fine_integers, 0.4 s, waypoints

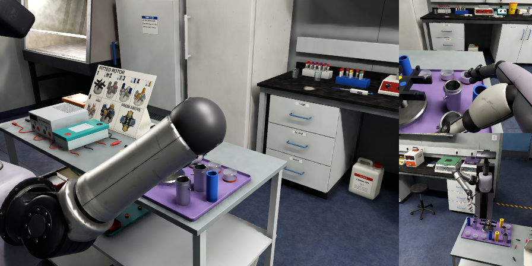R 541 -123 168, 43 61 -66, 84 -54 5, 81, tips 13 -11 103, 20 89 104, 5 89 105, -9 34 55. Base. Camera -254 -586 627, 82 42 -38, 46 -89 0
54115,-12288,16797,-22506,-12612,-10483,8060,1263,-1055,10323,1991,8892,10431,526,8944,10527,-851,3357,5545,0,0,0

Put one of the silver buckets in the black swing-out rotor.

51541,-11673,16110,-23397,-10992,-10567,8060,1252,-1025,10333,1995,8892,10430,479,8946,10527,-849,3358,5537,0,0,0
